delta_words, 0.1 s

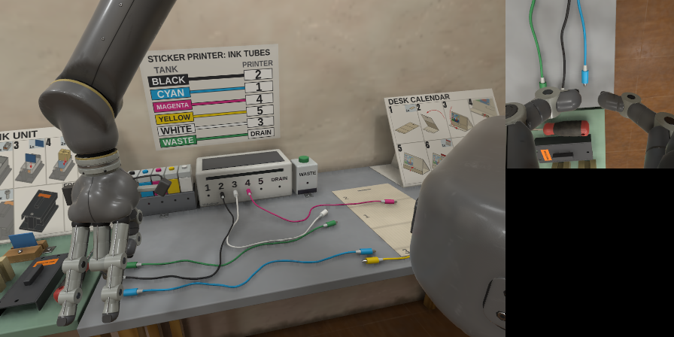R -248 320 398, 0 100 -2, 5 -2 -100, 19, tips 0 -22 158, 30 125 157, 0 20 160, -30 122 159. Base. Camera 405, -2 36 93, 100 6 0

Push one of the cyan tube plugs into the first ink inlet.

R left 3 near 7 tipnear 1 ccw 4 close 1t500500500i500500500m500500500r500503497 B500500500
